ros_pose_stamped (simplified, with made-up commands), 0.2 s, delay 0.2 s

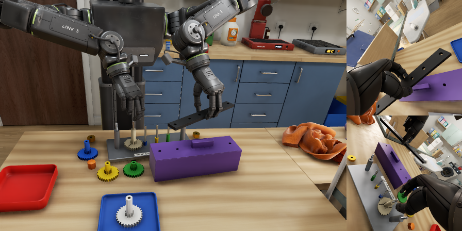R 462 -54 126, 0 0 -100, 92 39 0, 25, tips 12 20 104, 20 58 106, 5 58 105, -8 34 55, -18 32 50. L 581 113 177, 0 0 -100, -92 -39 0, 23, tips 12 -22 104, 20 -57 105, 5 -57 105, -9 -36 47, -18 -35 43. Base. Camera 1121 -181 481, -83 32 -47, 32 94 7
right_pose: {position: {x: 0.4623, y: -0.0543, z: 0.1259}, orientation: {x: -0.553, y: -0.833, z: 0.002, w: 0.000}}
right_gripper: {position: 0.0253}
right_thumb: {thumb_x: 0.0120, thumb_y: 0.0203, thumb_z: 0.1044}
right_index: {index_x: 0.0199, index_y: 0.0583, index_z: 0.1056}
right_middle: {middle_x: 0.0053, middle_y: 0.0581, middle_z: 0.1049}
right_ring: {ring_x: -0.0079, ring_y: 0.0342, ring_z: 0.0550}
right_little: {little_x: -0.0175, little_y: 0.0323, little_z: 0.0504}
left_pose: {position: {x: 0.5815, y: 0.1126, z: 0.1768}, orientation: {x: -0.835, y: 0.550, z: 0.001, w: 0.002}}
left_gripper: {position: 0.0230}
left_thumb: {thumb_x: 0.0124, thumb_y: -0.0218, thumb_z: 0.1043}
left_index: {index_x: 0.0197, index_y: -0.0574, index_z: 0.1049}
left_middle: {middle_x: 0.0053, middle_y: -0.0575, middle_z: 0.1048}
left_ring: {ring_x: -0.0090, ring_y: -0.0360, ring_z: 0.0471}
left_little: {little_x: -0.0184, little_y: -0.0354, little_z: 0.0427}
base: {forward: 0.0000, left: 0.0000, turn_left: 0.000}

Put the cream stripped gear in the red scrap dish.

right_pose: {position: {x: 0.4627, y: -0.0539, z: 0.1046}, orientation: {x: -0.553, y: -0.833, z: 0.002, w: 0.001}}
right_thumb: {thumb_x: 0.0121, thumb_y: 0.0206, thumb_z: 0.1044}
right_index: {index_x: 0.0199, index_y: 0.0590, index_z: 0.1049}
right_middle: {middle_x: 0.0052, middle_y: 0.0582, middle_z: 0.1049}
right_ring: {ring_x: -0.0079, ring_y: 0.0342, ring_z: 0.0547}
right_little: {little_x: -0.0173, little_y: 0.0323, little_z: 0.0505}
left_pose: {position: {x: 0.5813, y: 0.1126, z: 0.1770}, orientation: {x: -0.835, y: 0.550, z: 0.001, w: 0.001}}
left_gripper: {position: 0.0081}
left_thumb: {thumb_x: 0.0137, thumb_y: -0.0388, thumb_z: 0.0994}
left_index: {index_x: 0.0194, index_y: -0.0486, index_z: 0.1032}
left_middle: {middle_x: 0.0046, middle_y: -0.0486, middle_z: 0.1019}
left_ring: {ring_x: -0.0091, ring_y: -0.0362, ring_z: 0.0467}
left_little: {little_x: -0.0180, little_y: -0.0354, little_z: 0.0428}
base: {forward: -0.0001, left: 0.0000, turn_left: 0.000}
